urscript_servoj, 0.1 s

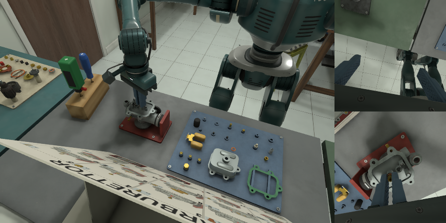R joints 103 65 -108 98 -86 83 -128, 462 -365 112, 1 0 -100, -35 -94 0, 8. L joints 141 77 -110 114 -67 113 -140, 331 366 308, 0 0 -100, 0 -100 0, 110. Torso joints 358. Base. Camera 861 -113 563, -63 -25 -73, -37 93 0
servoj([1.7926, 1.1388, -1.8797, 1.7033, -1.4971, 1.4469, -2.2347]) # right
rq_move(236) # right
servoj([2.4649, 1.3471, -1.9131, 1.9928, -1.1621, 1.9721, -2.4441]) # left
rq_move(0) # left
set_torso([0.358])
set_base([0.000, 0.000, 0.0000])

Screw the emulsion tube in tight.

servoj([1.8144, 1.1297, -1.9087, 1.6945, -1.4819, 1.4446, -1.7508]) # right
rq_move(255) # right
servoj([2.4654, 1.3461, -1.9127, 1.9921, -1.1613, 1.9727, -2.4437]) # left
set_base([0.000, 0.000, 0.0001])
